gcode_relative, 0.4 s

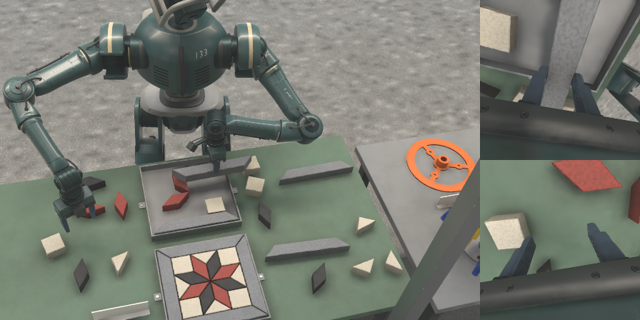R 477 -325 79, 0 1 -100, -54 84 1, 77. L 279 103 101, 0 1 -100, -98 -20 0, 38. Base. Camera 1531 1 1584, -65 10 -76, 8 100 6

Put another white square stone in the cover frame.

T1 G91 G1 X34.0 Y-58.8 Z-3.6 A0.3 B-0.1 C-4.5 S77.5
T2 G91 G1 X-38.7 Y-74.5 Z-2.9 A0.0 B0.0 C-1.4 S25.5
